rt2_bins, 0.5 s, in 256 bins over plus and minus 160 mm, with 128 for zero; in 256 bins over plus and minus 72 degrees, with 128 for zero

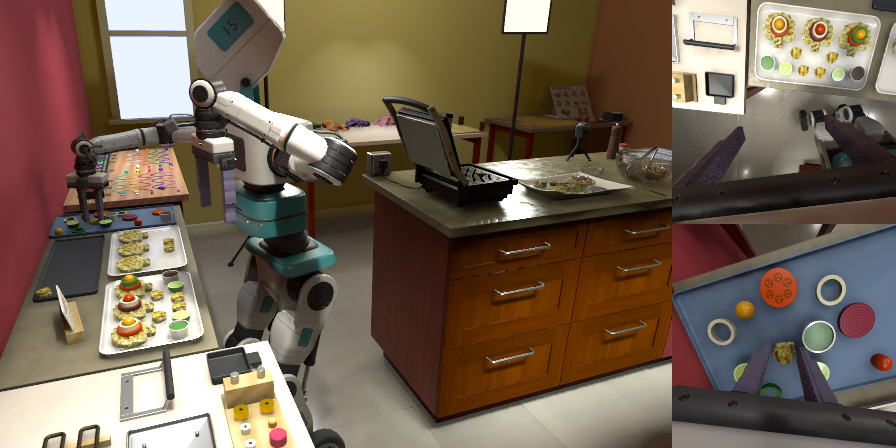R 457 -535 26, 0 0 -100, -78 63 0, 43. L 330 339 277, 0 0 -100, 0 -100 0, 128. Base. Camera 749 1414 648, -54 -77 -34, -82 57 0

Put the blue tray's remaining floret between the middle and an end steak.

0 128 128 125 128 128 128 192 128 128 128 128 128 128 0 128 128 128
